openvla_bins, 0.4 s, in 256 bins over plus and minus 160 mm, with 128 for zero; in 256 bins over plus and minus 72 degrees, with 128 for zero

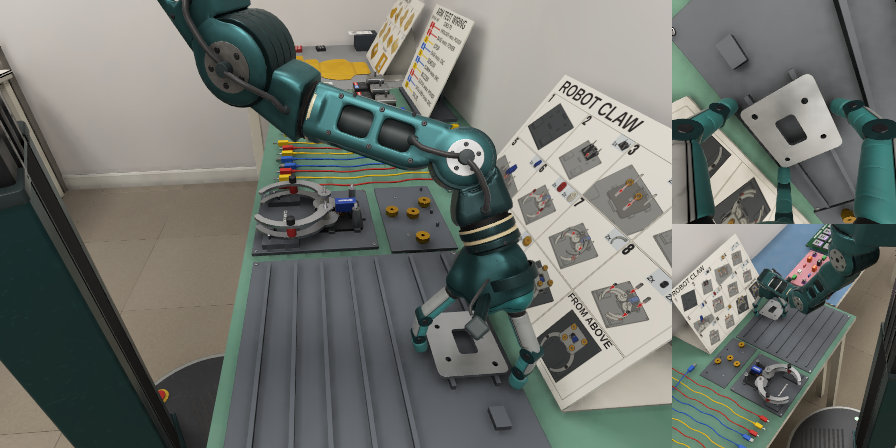R 180 152 519, 2 81 58, -55 -48 69, 119, tips 0 -68 153, 59 34 153, -59 34 153. Base. Camera 446, -2 -81 -58

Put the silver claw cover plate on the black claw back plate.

128 128 128 128 128 128 184 128 133 128 121 124 128 135 124 128 128 128 128
